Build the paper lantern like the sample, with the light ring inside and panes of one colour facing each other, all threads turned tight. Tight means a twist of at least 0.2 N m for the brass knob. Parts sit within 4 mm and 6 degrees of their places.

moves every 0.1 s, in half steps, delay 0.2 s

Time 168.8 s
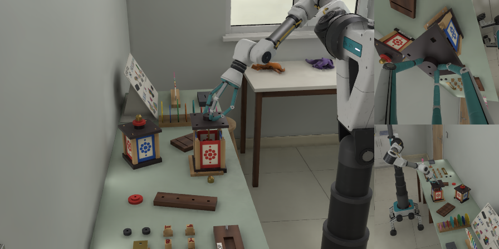C524 R520662632451582471551500414027t500454700i508504700m496503700e632554674

hold
hold
R501514496
R501528496
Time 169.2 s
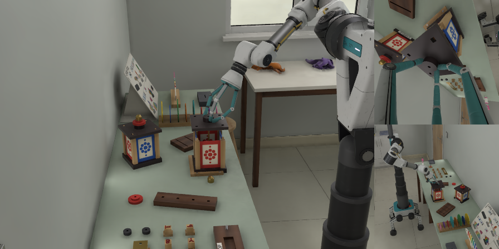C524 R520663632450582471550500413027t500454700i508504700m496503700e631555674

R503544495
R504548497
R503544495
R503534495
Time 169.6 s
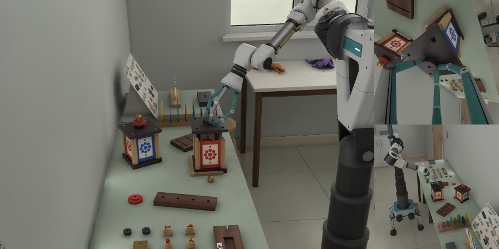C524 R520667632450582471550500413027t500454700i508504700m496503700e630556675

R501526496
R501522496
R502520498
R504518497
